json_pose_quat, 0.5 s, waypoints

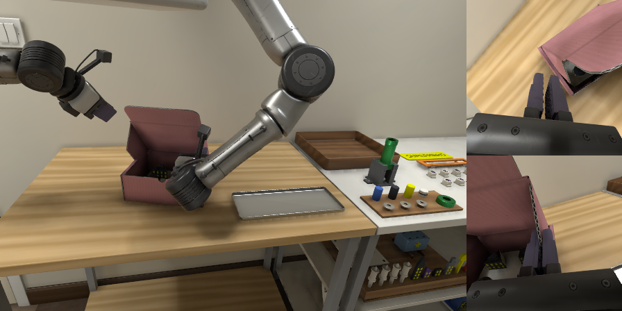R -7 -195 933, 69 -72 -2, -72 -69 0, 2. L 158 -19 1036, 25 -69 -68, -95 -4 -30, 8. Base. Camera -543 204 1239, 66 -63 -41, -67 -74 5
{"right": {"position": [-0.007, -0.195, 0.933], "rotation": [0.275, 0.658, -0.278, 0.644], "gripper": 0.002}, "left": {"position": [0.158, -0.019, 1.036], "rotation": [0.156, 0.621, -0.674, 0.368], "gripper": 0.008}, "base": [0.000, 0.000, 0.000]}

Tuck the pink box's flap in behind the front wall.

{"right": {"position": [-0.007, -0.195, 0.932], "rotation": [0.274, 0.657, -0.280, 0.644], "gripper": 0.000}, "left": {"position": [0.157, -0.062, 1.072], "rotation": [0.163, 0.478, -0.790, 0.347], "gripper": 0.000}}
